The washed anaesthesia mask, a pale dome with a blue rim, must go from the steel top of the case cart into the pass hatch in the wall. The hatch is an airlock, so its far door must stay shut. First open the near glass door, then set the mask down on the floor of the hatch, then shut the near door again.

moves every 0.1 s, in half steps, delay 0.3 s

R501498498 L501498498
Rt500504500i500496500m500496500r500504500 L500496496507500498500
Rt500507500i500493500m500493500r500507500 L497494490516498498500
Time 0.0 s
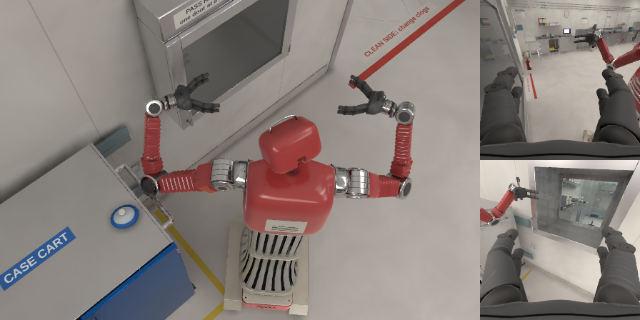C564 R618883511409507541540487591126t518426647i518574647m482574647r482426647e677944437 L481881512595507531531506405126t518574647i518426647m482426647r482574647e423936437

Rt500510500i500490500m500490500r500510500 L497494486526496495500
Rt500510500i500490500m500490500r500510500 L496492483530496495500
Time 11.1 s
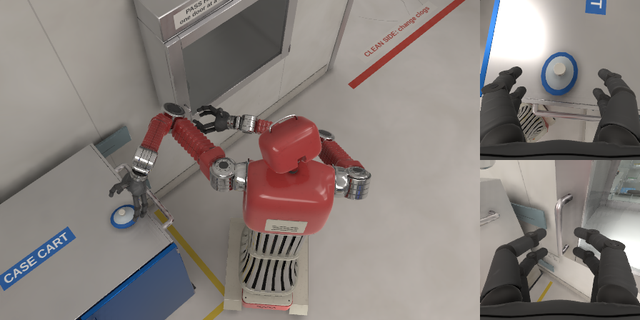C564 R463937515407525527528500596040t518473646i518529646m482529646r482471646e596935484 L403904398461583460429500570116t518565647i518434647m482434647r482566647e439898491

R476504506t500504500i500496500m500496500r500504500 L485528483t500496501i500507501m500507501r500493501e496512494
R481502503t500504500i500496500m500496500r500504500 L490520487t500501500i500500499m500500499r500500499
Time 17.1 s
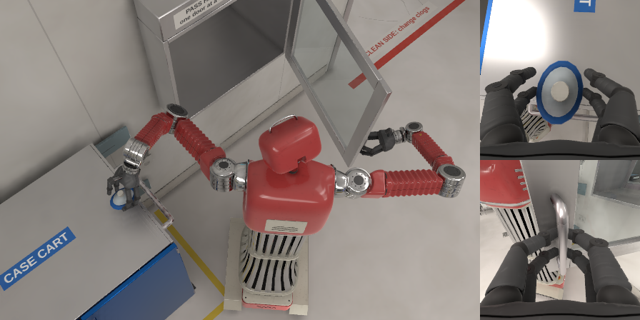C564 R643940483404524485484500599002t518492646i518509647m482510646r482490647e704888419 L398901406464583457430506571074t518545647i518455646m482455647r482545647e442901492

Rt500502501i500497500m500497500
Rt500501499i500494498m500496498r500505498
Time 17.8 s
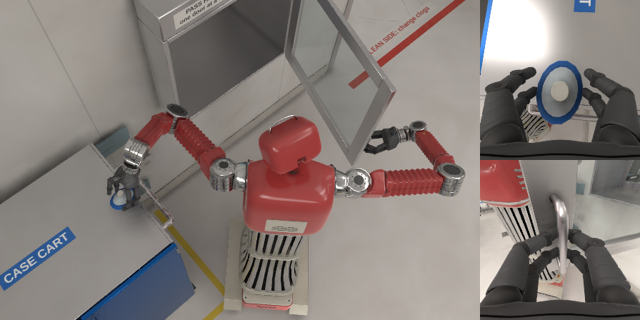C564 R646940484404524485485500599000t518494645i518504646m482506645r482495646e704888419 L398901406464583457430506571074t518545647i518455646m482455647r482545647e442901493

Rm500499499r500502499 L514472574493506502500m500507499
Rt500500499r500502499 L517468586492506503500
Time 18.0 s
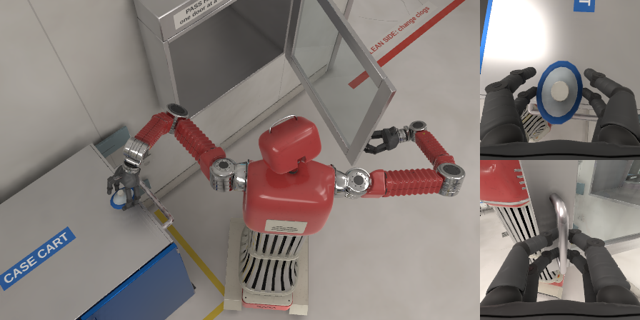C564 R646939484404524485485500599000t518494645i518504646m482506645r482495646e704888419 L398900408464583457430506572074t518545647i518455646m482455647r482545647e443901494

L523468595490508504500e591510542
L528468599489512506500e605510544
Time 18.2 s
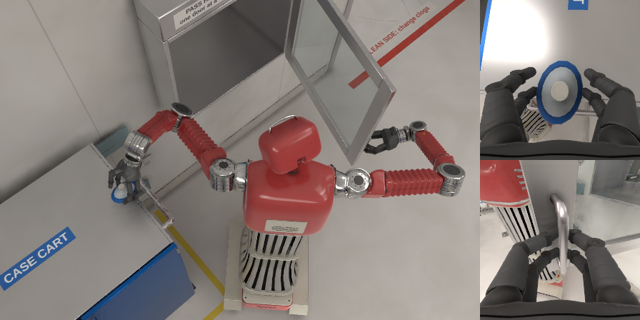C564 R646940484404524485485500599000t518492645i518505646m482507646r482494646e704888419 L399898416462581456432508573074t518545647i518455646m482455647r482545647e449903497

R500498500 L534468604489516511500
L539470602489516513500
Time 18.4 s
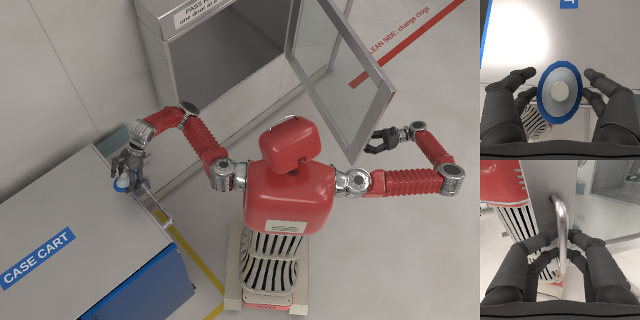C564 R646939484404524486485500599000t518492645i518505646m482507646r482494646e704887419 L401894426460579454434510574074t518545647i518455646m482456646r482545647e458905501

L542474596490516513500
L546476596492518514500m500506500r500493499
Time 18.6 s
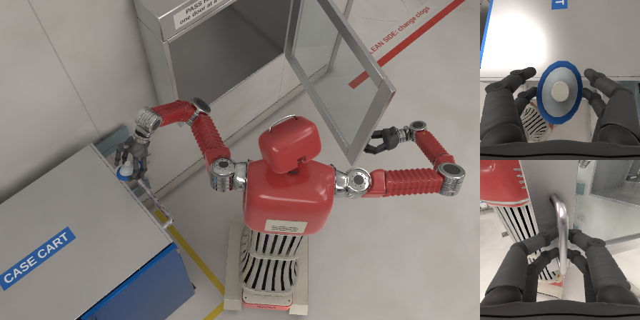C564 R646940484404524486485500599000t518492645i518505646m482507645r482494646e704887419 L405891437454575453438510578074t518545647i518455646m482456646r482545647e469907505

Rm500497499 L552478592492520516500
L558480594493522519500e612534495
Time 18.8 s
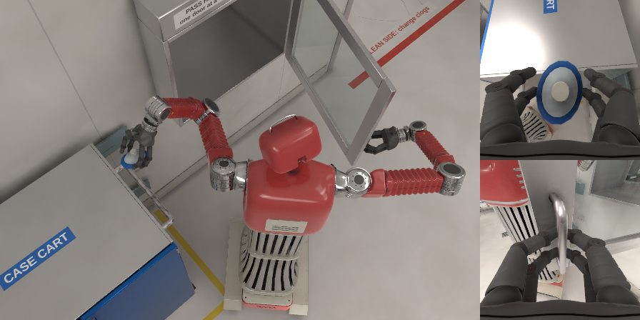C564 R645940484404524486485500599000t518492645i518505646m482507645r482494646e704887420 L409888448447571453442510581074t518545647i518455646m482456646r482545647e479912506

Rt500502500 L561486591494524521500e622534486
L565488586496524522500r500494500e603544474
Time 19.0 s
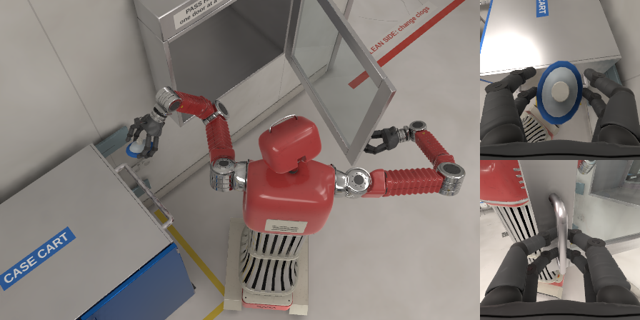C564 R646940484404524485485500599000t518492645i518505646m482507645r482494646e704887420 L414886458440566455447510584074t518545647i518455646m482455646r482544646e488916505

L568494583497526525500e574560458
Rt500498501i500501501m500502501r500499501 L569500581499528523500e560568451
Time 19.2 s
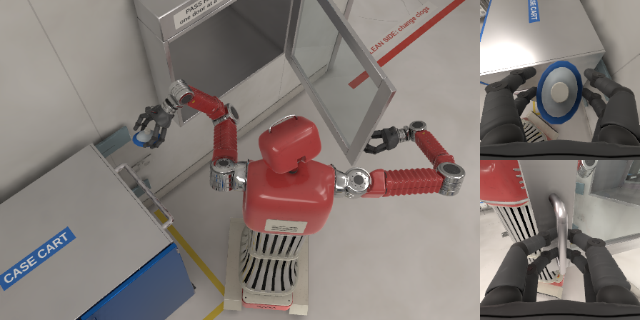C564 R646940484404524485485500599000t518492645i518505646m482507646r482494646e704887419 L421884468431560459454508589074t518545647i518455646m482455646r482544646e501919504

Rt500501501m500500501r500500501 L571508577499528523500e554568444
Rm500499501 L574514574502530522500r500494500e530572441
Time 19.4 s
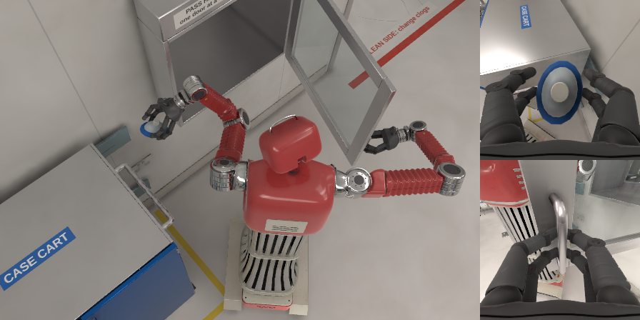C564 R646940484404524485485500599000t518492646i518505646m482507646r482494646e704887419 L428883477422553465462505592074t518545647i518455646m482455646r482544646e510926500

Rt500503500m500497500 L573522572503532520500e521572437
Rt500503498i500493497m500495497r500506497 L570528568502534516500e523562436
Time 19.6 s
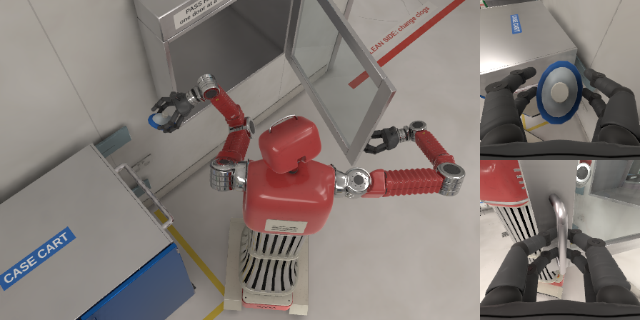C564 R646939484404524485485500599000t518491646i518506647m482508646r482493647e704887419 L435884486415545474472503596074t518545647i518455646m482455646r482544646e516933494

Rt500513492i500479488m500481489r500521488 L566536567502534512500e513556439
Rt500521487i500467479m500470480r500532479 L563540568501536509500e485554447
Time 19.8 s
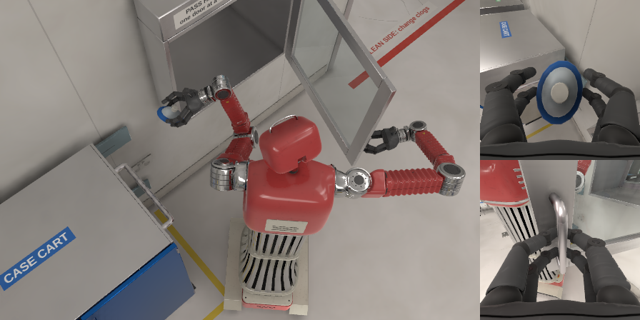C564 R646940484404524485485500599000t518492647i518507647m482508647r482493647e704887419 L443886494409538484483500599074t518545647i518455646m482455646r482544646e518941487

Rt500517490i500474484m500476485r500526484 L556546570499536504500m500506501r500494500e478550453
Rt500509495i500484492m500486493r500516492 L548550569496536500500e484536459
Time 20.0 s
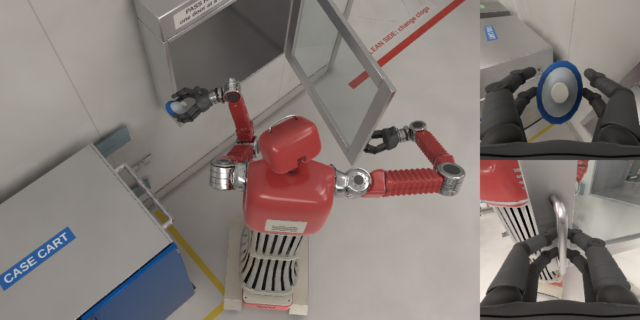C564 R646939484404524485485500599000t518493646i518505646m482506646r482495646e704887419 L451890502406534496495499600074t518545647i518455646m482455646r482545646e520947481

Rt500502498i500495497m500496498r500505497 L543554571493536497500e493530463
Rt500499499i500498499m500499499r500502499 L537554570490536494500m500506500r500495500e488522471
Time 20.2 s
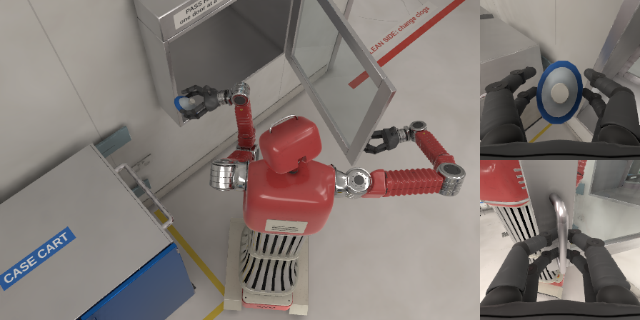C564 R646940484404524485485500599000t518494645i518504646m482506645r482496645e704887419 L457895510406532508509499600074t518545647i518455646m482455647r482545646e517952475

Rm500499499r500501499 L528556571489536489500e493516480
Ri500498499 L519556572488534487500e500510485
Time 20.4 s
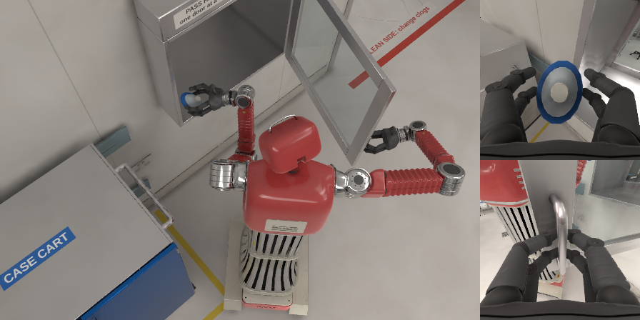C564 R646940484404524485485500599000t518493645i518504646m482506645r482495646e704887419 L462901518408533520522502598074t518545647i518455646m482455647r482545646e516956471

L513554572486532486500e503504493
L509554575484532485500m500506499e501500498
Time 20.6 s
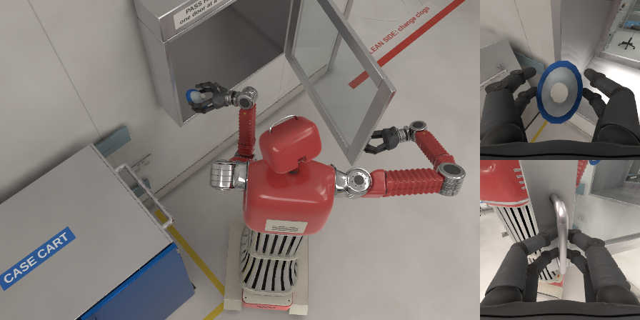C564 R646940484404524485485500599000t518491645i518504646m482507645r482494646e704887419 L466908526412537530534505594074t518545647i518455646m482455647r482545646e515957469

L504554572484532485500e499498504
Rr500503499 L499554573485532483500e494496510
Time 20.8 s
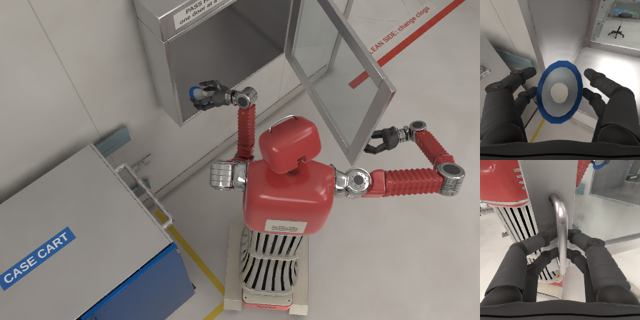C564 R646939484404524485485500599000t518491645i518504646m482508645r482494646e704887419 L467914534418543538545508589074t518545647i518455646m482455647r482545647e516958468

L497554574486532481500
L494550575486530481500
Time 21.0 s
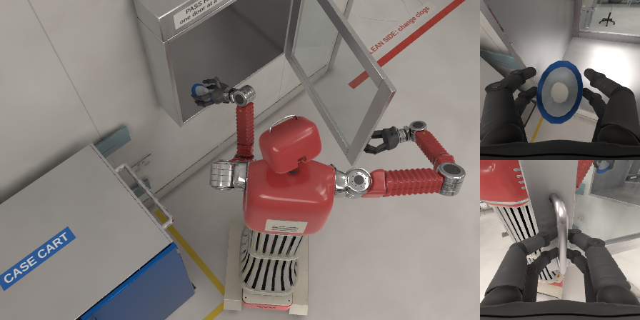C564 R646940484404524485485500599000t518491645i518504646m482508645r482494646e704887419 L468920542425550544555511583074t518545647i518455646m482455647r482545647e515957469

Rt500502500 L493548577488530482500
L493548577488530482500
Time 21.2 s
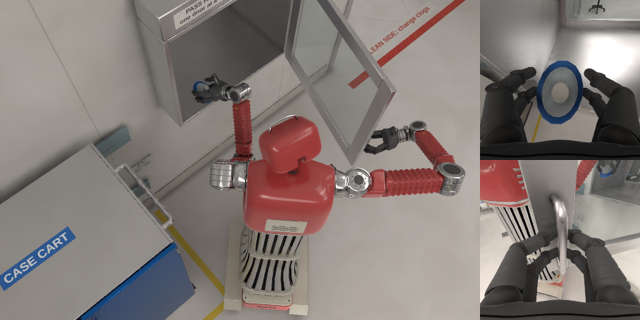C564 R646940484404524486485500599000t518491645i518504646m482508645r482494646e704887419 L469927550434557549565511575074t518545647i518455646m482455647r482545647e515957470

Ri500497499 L493548577488532480500e473482535
Rm500497499 L495546578488532480500e468478537
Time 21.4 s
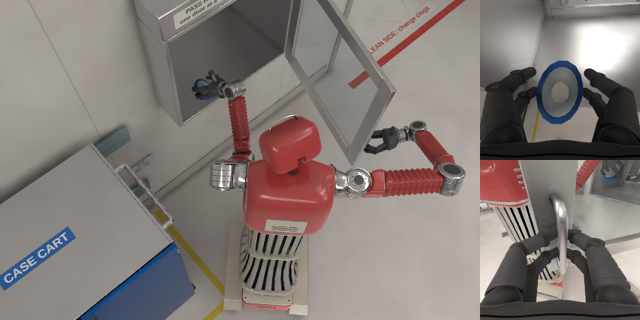C564 R646940484404524485485500599000t518491645i518504646m482508645r482494646e704887419 L468932559443563552573510567074t518545647i518455646m482455647r482545647e514955473

Rt500502499 L495544578488530482500e469472539
L498546577488528482500m500505499e469468541
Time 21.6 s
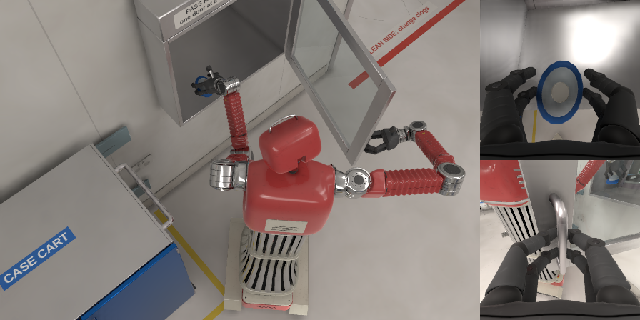C564 R646940484404524486485500599000t518491646i518505646m482508645r482494646e704887419 L468938567454570555581508558074t518545647i518455646m482455647r482545647e511953477

L501546569487526484500
L499546556489522489500
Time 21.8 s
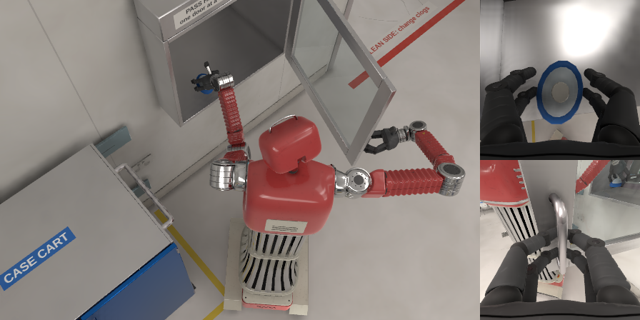C564 R646939484404524486485500599000t518491646i518504646m482508645r482494646e704887419 L469944576465575556587505548074t518545647i518455646m482455647r482545647e508950481

L499546536494514493500m500505500
Rr500504499 L500544517497508497500r500494500
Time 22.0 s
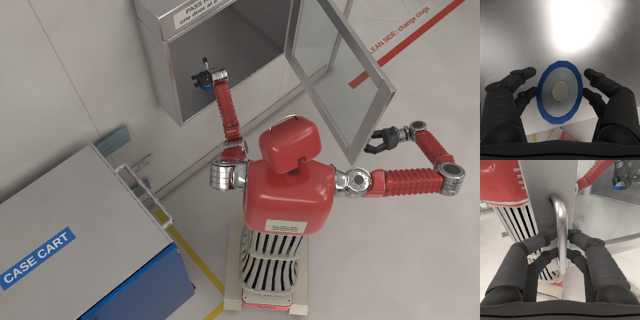C564 R646940484404524486485500599000t518491645i518505646m482508645r482494646e704887419 L469950583475580555592502540074t518545647i518455646m482455646r482545647e505947485

L499534504
Rt500503499 L498520499
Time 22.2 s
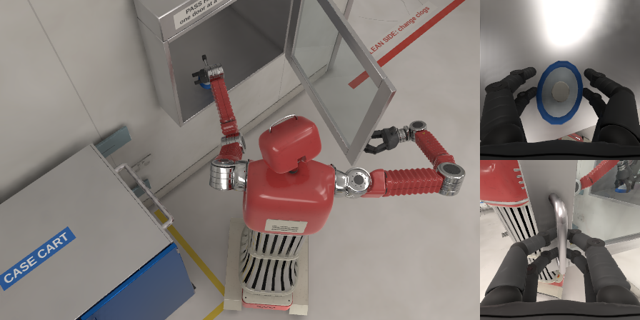C564 R646940484404524486485500599000t518491645i518505646m482508645r482494646e704887419 L469955588480582554594500534074t518545647i518455646m482455646r482545647e503945487

L498508499500500500500
hold
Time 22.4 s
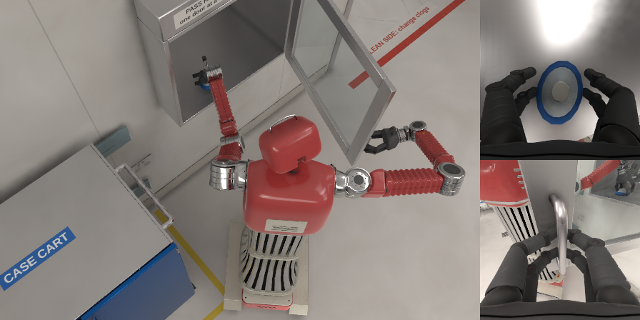C564 R646940484404524485485500599000t518491645i518505646m482508645r482495646e704887419 L469959588481583553594500533074t518545647i518455646m482455646r482545647e502946486

hold
R495498496 Lt500503500i500497500m500503501r500498500
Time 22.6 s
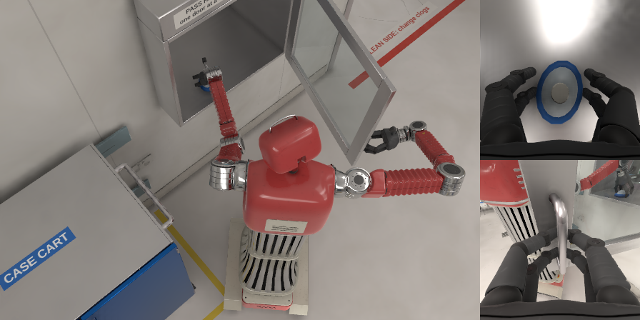C564 R646939484404524485485500599000t518492645i518505646m482508645r482495646e704887419 L469961588481583553594500533074t518545647i518455646m482455646r482545647e502947486

R490498494 L501494498t500507500i500494500m500498501r500502501
R488498493 L501488498t500510500i500490500m500493501r500507501
R488498493500498500500 L501482496t500511500i500489500m500488501r500513501
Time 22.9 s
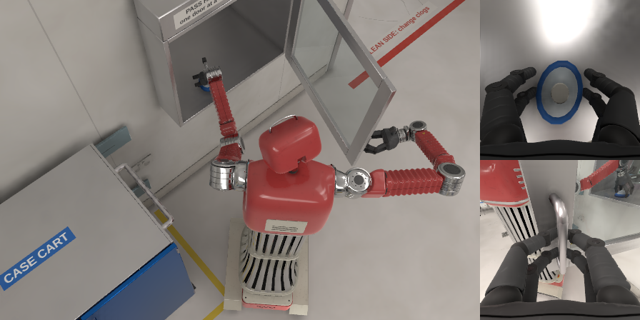C564 R646940484404524485485500599000t518492645i518505646m482508645r482495646e704887419 L469961588482583553594500533074t518545647i518455646m482455646r482545647e502946486

R488498491 L504470495t500511500i500488500m500485500r500515500
R486498492 L506460491t500510500i500488500m500486499r500515499
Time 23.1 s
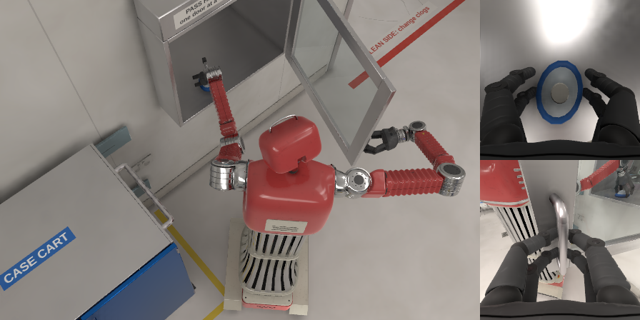C564 R644940483404524485485500599000t518492645i518505646m482508645r482495646e704887419 L469960588481583553594500533082t518549647i518451646m482453647r482546647e502946486

R475496488500498500500t500502499 L512448481t500509500i500490500m500489499r500511499
R462496481500496500500 L517442468501500503500t500507500i500494500m500494499r500506499
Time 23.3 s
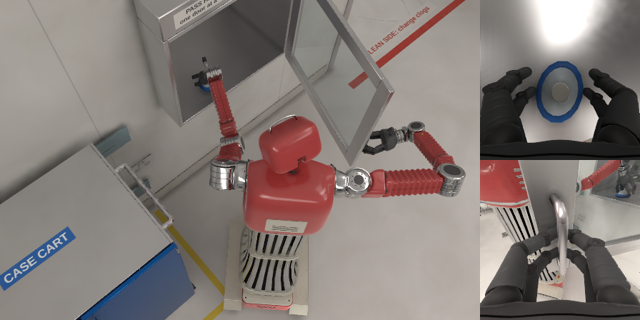C564 R643940483404524485484500599000t518492645i518505646m482508645r482495646e704887419 L470958588481583553594500533096t518556647i518444647m482446648r482554648e503946487

R444496473502494501500 L527454442502498507500
R428498469502494501500 L536474415500496511500t500501500
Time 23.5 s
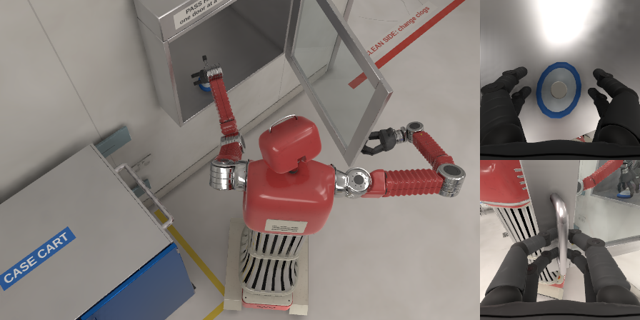C564 R641940482404524484484500599000t518492645i518505646m482508645r482495646e704888418 L470954587481583553594500533109t518563647i518437647m482438647r482563647e504945487

R410498467500494500500 L533496399501492513500t500499500e530554435
R400498465500494500500 L526510396502490516500e525558422
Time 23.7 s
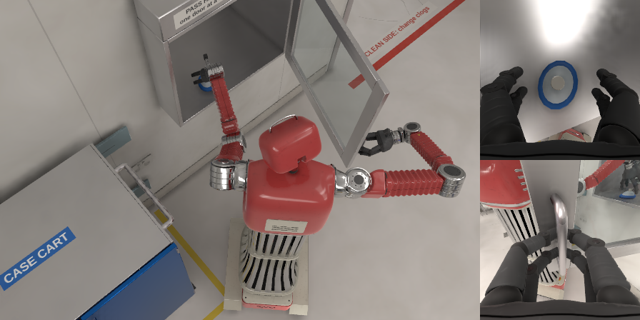C564 R637940480405524483482501598000t518492645i518505646m482508645r482495646e704888417 L472948583480582554594501533118t518567647i518433647m482434647r482566647e506946485

R393496466500494500500 L518522395500488515500e524558413
R393496471t500510496i500485493m500485494r500514493 L511528397500486515500e503554411
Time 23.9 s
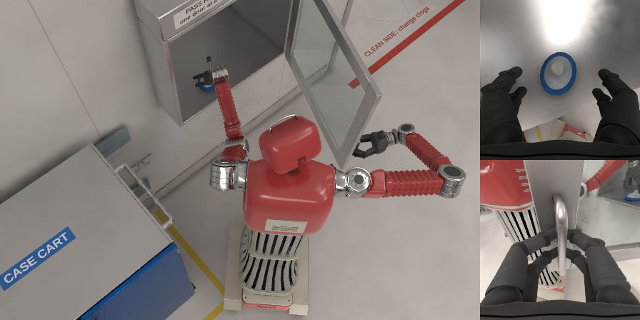C564 R629940477405524481480500598000t518492645i518505646m482508645r482495646e704888418 L476946574476581554594505534119t518568647i518433647m482433647r482567647e510952479

R394498475500498500500t500519491i500473484m500473485r500526484 L504536398497486512500e480554408
R390498478500498500500t500524486i500467476m500466478r500533476e492506559 L495544399496486511500e470548408
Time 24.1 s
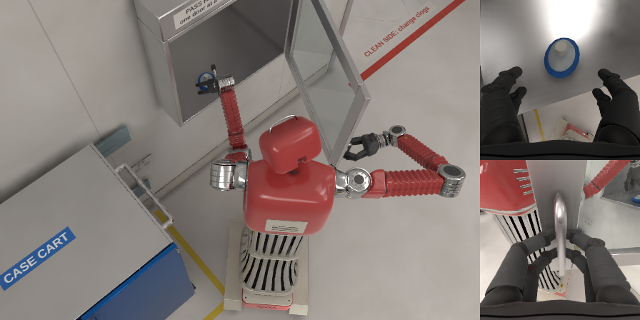C564 R617940473405524478477500597000t518492645i518505646m482508645r482495646e704888420 L479948563469578554592510538118t518567647i518433647m482433647r482567647e512958470

R391498483e487508572 L484548405493484508500e476538415
R391498487i500467477r500533477e480508584 L477552411490484504500e488528422
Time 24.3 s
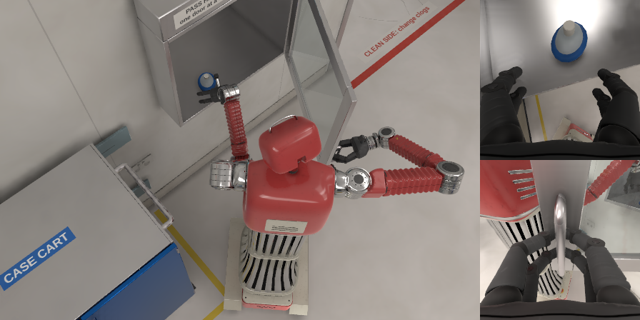C564 R606940470406524477476500597000t518493645i518504646m482507645r482495646e703887425 L480951552462577552589515543118t518567647i518433647m482433646r482567647e511963460

R392496492t500523487 L468554418488484502500e492522428
R388498495t500517491i500474484m500476485r500526484 L460558422486484499500e492518432
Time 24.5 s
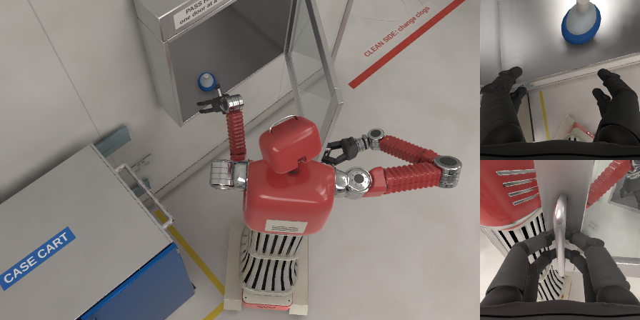C564 R594940468406524476475500597000t518494645i518503645m482505645r482496645e702888433 L478956541457576549586518547118t518567647i518433647m482433646r482567647e508968451

R389498499t500510495i500484491m500485492r500516491 L451560429487486495500e488512437
R391498504t500502499i500494497m500495498r500506497 L444558435488488491500e486510443
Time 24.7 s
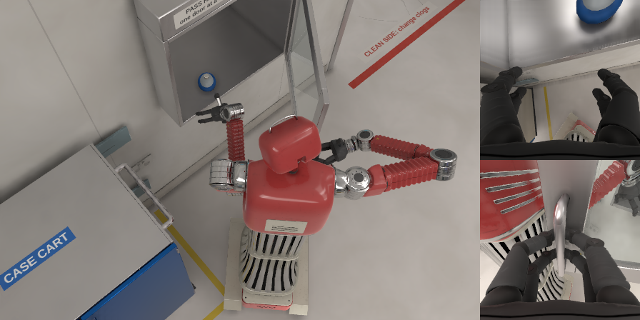C564 R583939467406524476475500597000t518494645i518503645m482505645r482496645e699889443 L476961532454577544583521551118t518567647i518433647m482433646r482567647e507970443

R391496509500504500500t500499499i500499499m500500499r500501499e430514608 L436556438491490490500e482508448
R390498510500506500500m500500499e420514604 L430554442494490489500e479508451
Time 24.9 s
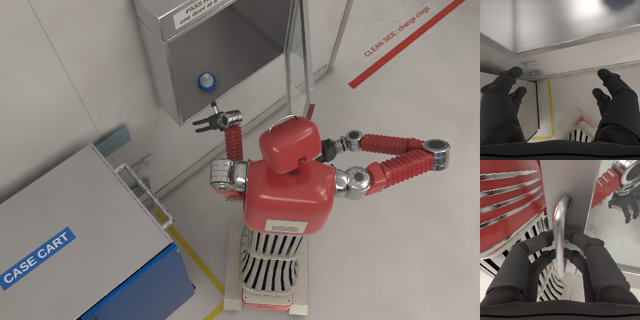C564 R571940466406524476475500597000t518494645i518504646m482505645r482496645e694891455 L471968524452579537581523555118t518567647i518433647m482433646r482567647e506972436

R391498515503508499500t500500499e413520595 L423548446499492487500e475506454
R391500519503508499500 L417542448504492484500e473504455
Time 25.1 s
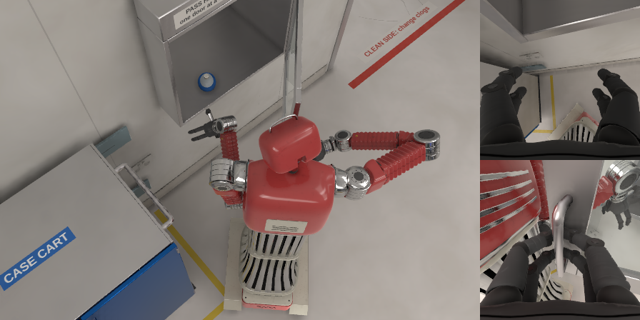C564 R560939467406524476475501597000t518493645i518504646m482506645r482495646e686893466 L465975517454582532579522557118t518567647i518433647m482433646r482567647e504973430

R392498524500508500500 L414536447508494484500e471502454
R392498528500508500500t500502500 L413530448510494487500e470500456
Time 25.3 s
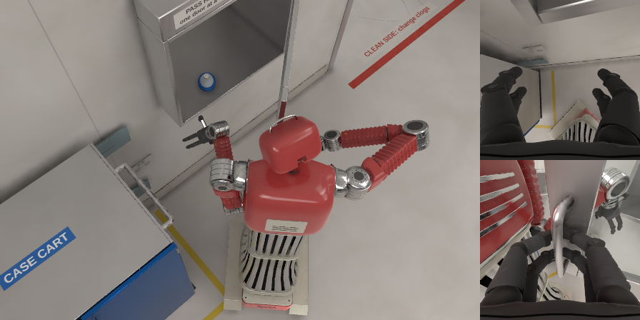C564 R548939468406524477477501597000t518491645i518505646m482508645r482494646e677895477 L457981511456585529578520559118t518567647i518433647m482433646r482567647e501973425

R395498532502508501500 L417520448511494489500e471498459
R396498534502510501500 L425514451510496491500e473496459
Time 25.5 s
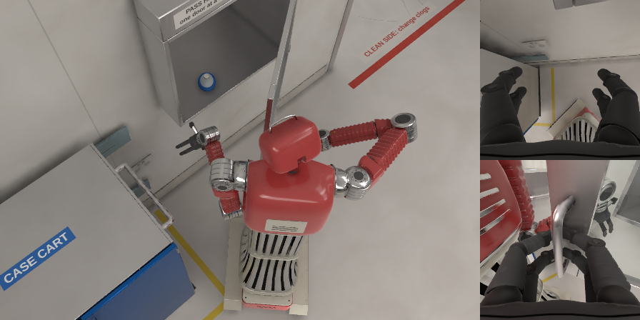C564 R536939470405525480479500598000t518491645i518504645m482508645r482494645e667898485 L448985506461587530577514562118t518567647i518433647m482433646r482567647e498973420

R397498537500512500500 L440508457509498493500e479496466
R398498541500512500500m500497499r500503499e407532528 L456504465508498497500e484496474
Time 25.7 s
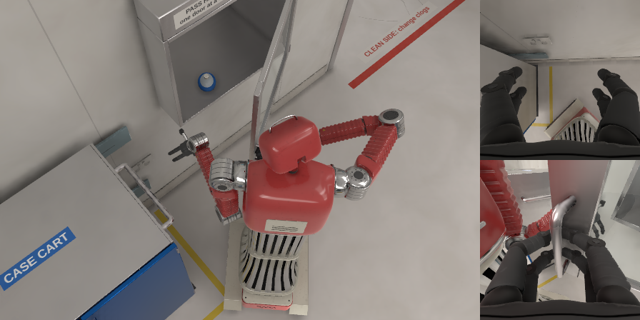C564 R525939473405525482482500598000t518491645i518504645m482508645r482494645e657902491 L439988500464588533577507564118t518567647i518433647m482433646r482567647e495973416

R401498545500514500500i500497499 L477500482
R403498550500518500500t500502499
